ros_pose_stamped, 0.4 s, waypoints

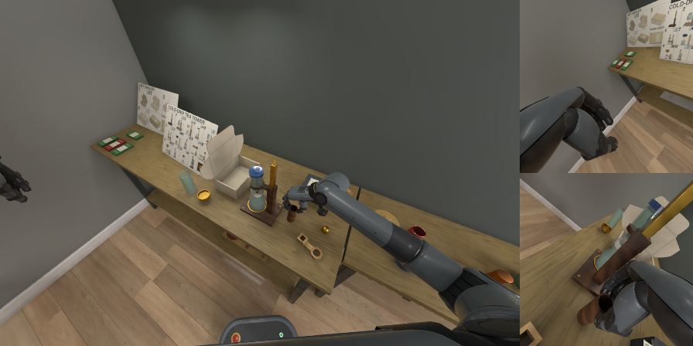R 517 -169 870, 0 1 -100, 56 83 0, 28, tips 16 23 123, 26 69 125, 6 67 124, -13 40 62. L 442 595 1134, 1 0 -100, -77 -64 -1, 20, tips 17 -29 124, 25 -65 124, 6 -65 125, -13 -41 67. Base. Head -4 46. Camera 131 -5 1490, 69 -4 -72, -6 -100 0
right_pose: {position: {x: 0.5166, y: -0.1692, z: 0.8703}, orientation: {x: -0.290, y: -0.957, z: -0.003, w: 0.001}}
right_gripper: {position: 0.0283}
right_thumb: {thumb_x: 0.0161, thumb_y: 0.0234, thumb_z: 0.1235}
right_index: {index_x: 0.0255, index_y: 0.0691, index_z: 0.1250}
right_middle: {middle_x: 0.0056, middle_y: 0.0673, middle_z: 0.1242}
right_ring: {ring_x: -0.0132, ring_y: 0.0402, ring_z: 0.0621}
left_pose: {position: {x: 0.4422, y: 0.5948, z: 1.1337}, orientation: {x: -0.905, y: 0.425, z: -0.006, w: 0.002}}
left_gripper: {position: 0.0197}
left_thumb: {thumb_x: 0.0167, thumb_y: -0.0287, thumb_z: 0.1236}
left_index: {index_x: 0.0251, index_y: -0.0645, index_z: 0.1244}
left_middle: {middle_x: 0.0056, middle_y: -0.0651, middle_z: 0.1251}
left_ring: {ring_x: -0.0131, ring_y: -0.0405, ring_z: 0.0668}
base: {forward: 0.0000, left: 0.0000, turn_left: 0.000}
head: {pan: -0.063, tilt: 0.801}

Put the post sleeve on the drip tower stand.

right_pose: {position: {x: 0.5166, y: -0.1701, z: 0.8881}, orientation: {x: -0.290, y: -0.957, z: -0.003, w: 0.001}}
right_gripper: {position: 0.0141}
right_thumb: {thumb_x: 0.0181, thumb_y: 0.0393, thumb_z: 0.1195}
right_index: {index_x: 0.0245, index_y: 0.0596, index_z: 0.1228}
right_middle: {middle_x: 0.0056, middle_y: 0.0632, middle_z: 0.1224}
right_ring: {ring_x: -0.0132, ring_y: 0.0407, ring_z: 0.0579}
left_pose: {position: {x: 0.4425, y: 0.5950, z: 1.1339}, orientation: {x: -0.905, y: 0.425, z: -0.006, w: 0.002}}
left_gripper: {position: 0.0208}
left_thumb: {thumb_x: 0.0168, thumb_y: -0.0276, thumb_z: 0.1236}
left_index: {index_x: 0.0252, index_y: -0.0645, index_z: 0.1244}
left_middle: {middle_x: 0.0056, middle_y: -0.0657, middle_z: 0.1253}
left_ring: {ring_x: -0.0134, ring_y: -0.0408, ring_z: 0.0660}
base: {forward: 0.0000, left: 0.0000, turn_left: 0.001}
